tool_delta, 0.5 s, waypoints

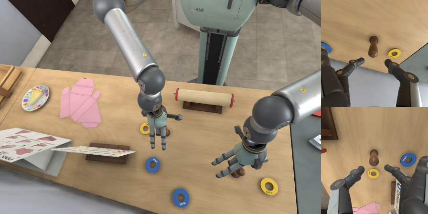R -109 669 237, 0 100 0, -14 0 -99, 48, tips 0 -34 145, 23 101 130, 0 32 146, -23 101 131. L 193 668 60, 4 95 -31, 99 0 13, 48, tips 0 34 145, 23 -103 129, 0 -32 146, -23 -101 131. Base. Camera 806, -15 89 43, 99 17 0

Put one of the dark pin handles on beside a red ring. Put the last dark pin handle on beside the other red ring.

R500498536500500500498t500500500i500502498m500499500r500502498 L500495538500500500498t500500500i500500501m500501500r500498498 B500500500
